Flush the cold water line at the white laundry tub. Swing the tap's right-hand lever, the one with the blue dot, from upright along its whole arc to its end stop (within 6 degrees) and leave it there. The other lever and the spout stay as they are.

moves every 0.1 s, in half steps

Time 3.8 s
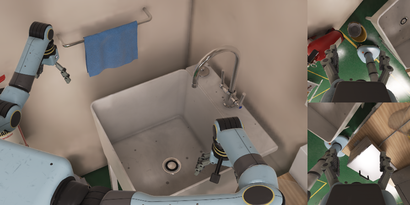C549 R548770410500600501595500468104e550682337 L400782525500600500595500468104e376752454

R500498500500500500460
R509494506507502498460
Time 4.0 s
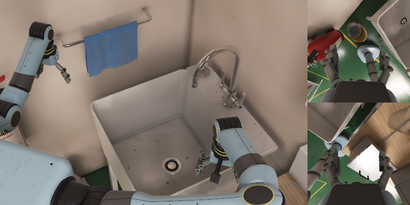C549 R548769411501600501595500468096e550681337 L400782525500600500595500468104e376752454

R522484520518508494460 L500498500
R531478533527512492460
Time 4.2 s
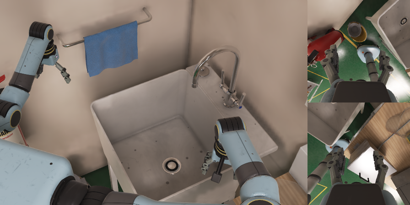C549 R551767413503600508594500465070e551688332 L400782526500600500595500468104e376752454

R533476541529512491470
R533480541525512490500e502614482 Le502500500
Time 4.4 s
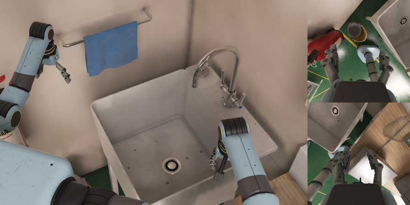C549 R554765417506598518592501461047e552700328 L400782525500600500595500468104e376752454

R525482541519510490500e497636503
R517486537516508494500 L498500500
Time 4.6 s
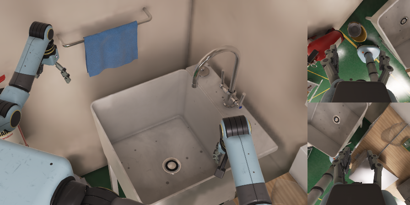C549 R556763422509597524591502458047e551713328 L400782526500600500595500468104e376751454

R517486537514508493500
R525482548517512492500
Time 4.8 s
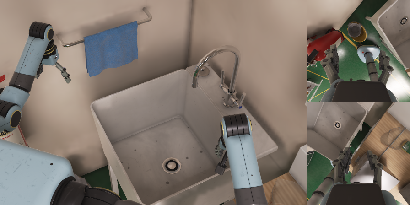C549 R558762425512595528590502456047e551723330 L400782525500600500595500468104e376752454

R529476565521514489500
R531472580522516487500
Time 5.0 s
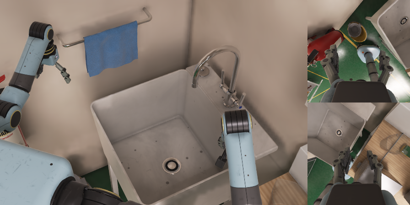C549 R562759432517592535587503451047e549734337 L400782525500600500595500468104e376752454

R531468588520518486500
R530468592520518486500
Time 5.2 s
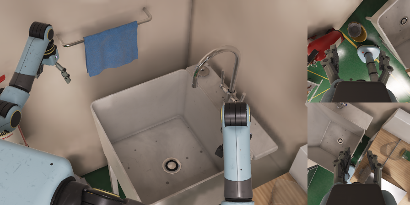C549 R565756442522589540584503446047e545745348 L400782525500600501595500468104e376752454

R530466594520518486500
R527464596518518486500
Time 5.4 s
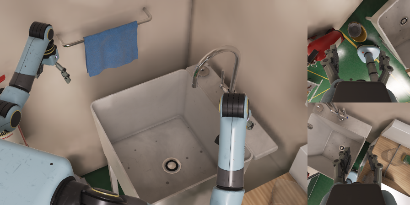C549 R568753452528585544581504441047e540751361 L400782525500600501595500468104e376752454

R526462600518520486500
R526464601518520486500
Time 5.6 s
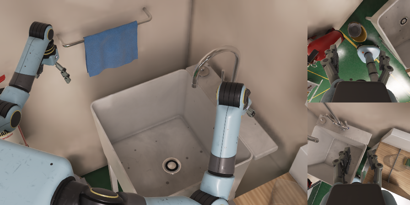C549 R570749462534582547577504436047e534754374 L400782525500600501595500468104e376752454

R526462601516520485500
R524460599516520485500
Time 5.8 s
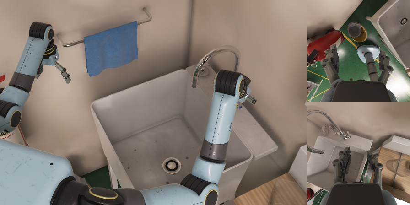C549 R573746473541578548573504431047e528753386 L400782525500600501595500468104e376752454

R523460599517518484500
R523462599517518484500
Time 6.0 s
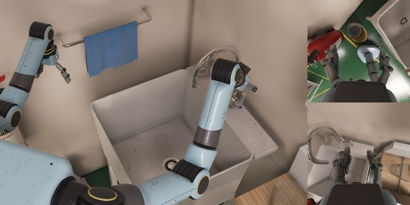C549 R575742483547573549569505427047e523751396 L400782525500600501595500468104e376752454

R521462596516518485500
R518462591516518485500
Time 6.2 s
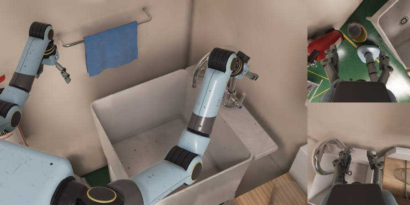C549 R577738493554568550564506423047e518746404 L400782525500600501595500468104e376752454

R515462586514518485500
R512464582514518485500
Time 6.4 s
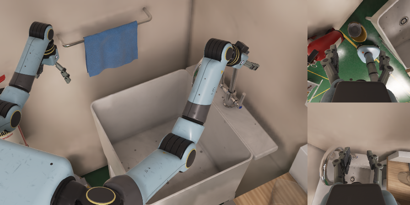C549 R579735502560563549559506420047e514740411 L400782525500600501595500468104e376752454

R510464575516516485500
R504476549
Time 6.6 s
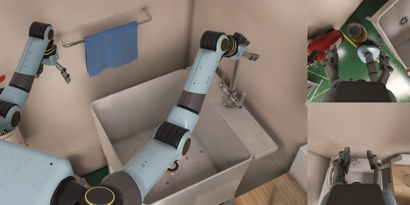C549 R579731510565558548555508417047e510734417 L400782526500600500595500468104e376752454

R501488519505502495500
hold
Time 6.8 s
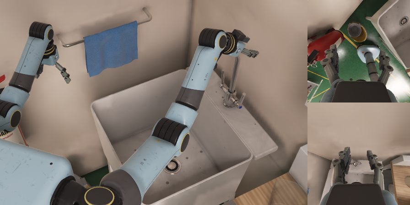C549 R579731511566557549555508417047e509732418 L400782525500600500595500468104e376752454

hold
hold
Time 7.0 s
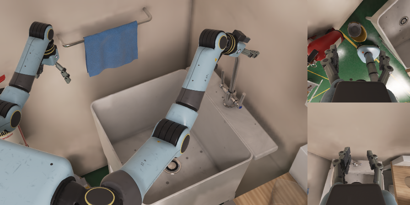C549 R579731510566557549555508417047e509732418 L400782525500600500595500468104e376752454

hold
R500500500 L498500500
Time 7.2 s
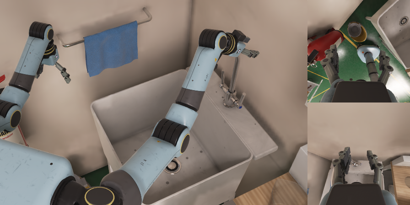C549 R579731511566557549555508417047e509732418 L400782525500600500595500468104e376752454

R500506498e500506502 L500506498e500508500
R500516498e500518502 L500516498e500518500
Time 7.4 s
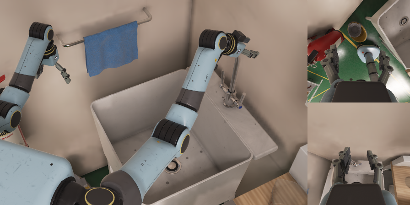C549 R579732511566557549555508417047e509732418 L400783525501600500595500468104e376752454

R500528500e500530502 L500528500e500528500
R500536500e500538502 L500536502e500536502
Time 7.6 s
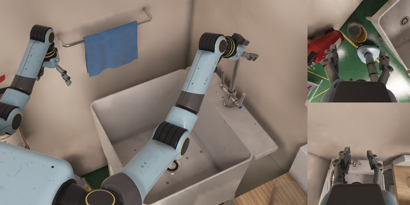C549 R580735511566557549555508417047e509735418 L400786526500600500595500468104e376755454

R498542500e500546502 L500544500e500544500
R499550498e500552500 L500552500e500550500
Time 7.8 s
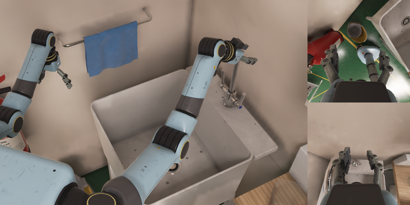C549 R579740511566557549555508417047e509740418 L400791526500600500595500468104e376759454

R500556500e500554500 L500560498e500552498
R500552500e500550500 L500556498e500550500
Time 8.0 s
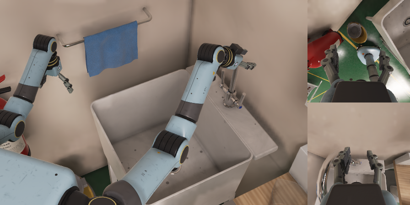C549 R579746511566557549555508417047e509746418 L400798526500600500595500468104e376765454

R500544500e500546502 L499550498498500500500e500546500
R499540498e500546502 L499548498e500544502
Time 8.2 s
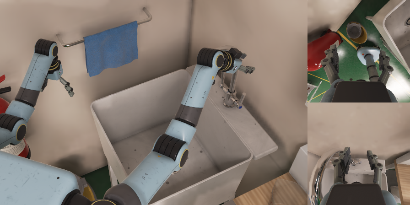C549 R579751511566557549555508417047e509751418 L400803526501600499595499468104e376770454

R499540498e501544502 L499548498e500544502
R500538498e501542502 L500546500500500502500e502542500
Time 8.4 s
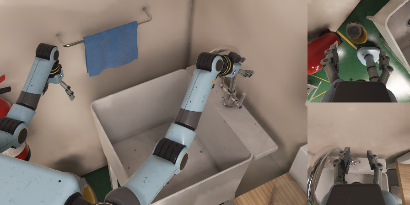C549 R579755511566557549555508417047e509756418 L400808525500600499595499468104e376774454

R500536498e501542502 L500544500e501542502
R500538500e501542502 L500546498498500501500e501544502
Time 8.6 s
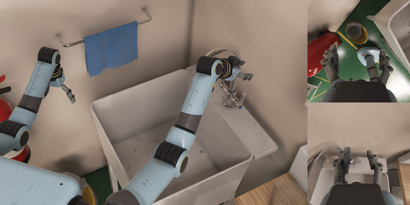C549 R579759511566557549555508417047e510760418 L400813526500600499595500468104e376779454

R500542500e501546502 L499550498e500548502
R500542500e501546504 L499552498e500550502
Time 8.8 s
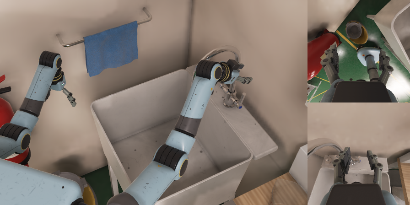C549 R580764511566557549555508417047e510765418 L400818525499600498595500468104e376783454

R499544498e501548502 L499554498498500500500e500550500
R499540498e501546502 L499552498e500546502
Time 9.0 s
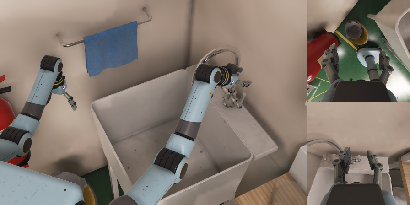C549 R579768511566557549555508417047e510770418 L400824525500600497595499468104e376789454

R500540498e501544502 L499550498498500501500e500544502
R500536500e501542504 L500546498e501544502
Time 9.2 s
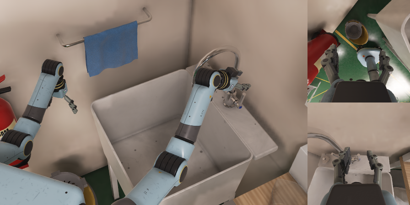C549 R580772511566557549555508417047e510775419 L400829525499600496595500468104e376793454

R500540500e501544504 L500550498498500501500e501546502
R498540500e501546504 L499554498e500548502
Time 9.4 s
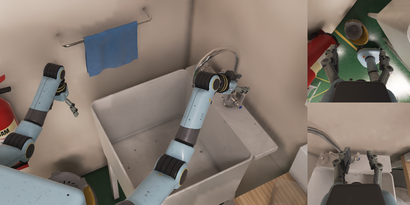C549 R580777511566557549555508417047e510779419 L400835525499600495595500468104e376798455

R499536498e501546504 L499552498498500500500e500548502
R500536498e501546504 L499552498498500500500e500548502
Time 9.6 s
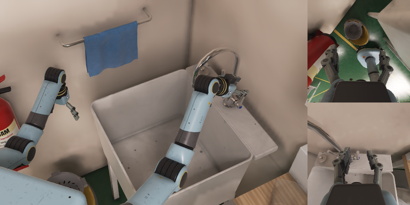C549 R579780511566557549555508417047e511784419 L400840525499600495595499468104e376803455

R500540498e503546505 L499554498498500501500e501548502
R500542500e501548504 L499556498498500501500e501550502
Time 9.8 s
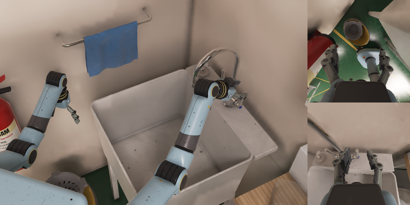C549 R579785511566557549555508417047e511789419 L400846525498600494595500468104e376808455

R498540500e501548504 L499556496498500501500e501550502
R499536498e503546505 L499554496498500501500e500550502
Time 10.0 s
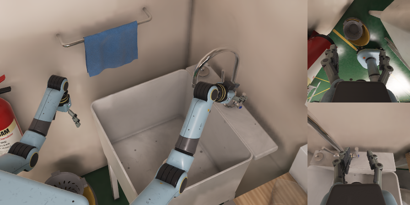C549 R579789511566557549555508417047e511794420 L399852524498600493595500468104e376813455

R499532498e503544505 L499548496498500501500e501548502
R500522498e504538507 L499536498498500500500e501542504
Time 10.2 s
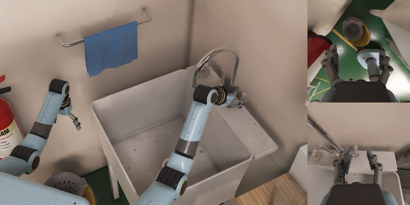C549 R579793511566557549555508417047e512799420 L399857524497600492595500468104e376818455

R500512500e502522507 L500520498498500500500e501526504
R500500498
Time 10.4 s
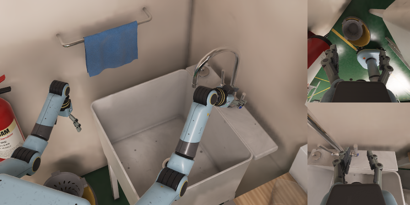C549 R579793511566557549555508417047e512802421 L399859524498600491595499468104e376822456

R499496498 L500500500
hold
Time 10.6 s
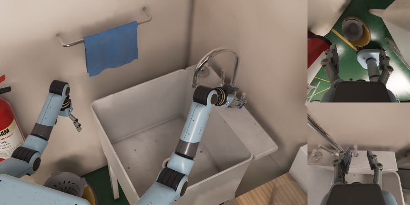C549 R579793510566557549555508417047e512802421 L399859524498600491595500468104e377822456

hold
hold
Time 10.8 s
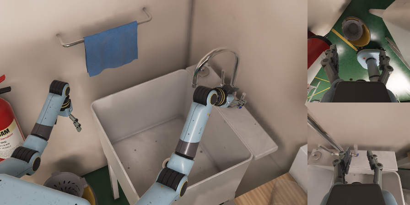C549 R579793511566557549555508417047e512802421 L399859524498600491595499468104e376822456

R505520514500500500496
R510538525500500500487
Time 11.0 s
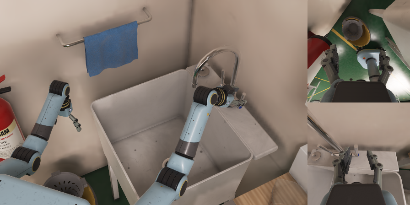C549 R580796512566557549555508417044e512802421 L399859524498600491595500468104e376822456

R518550534
R523546533500500498491
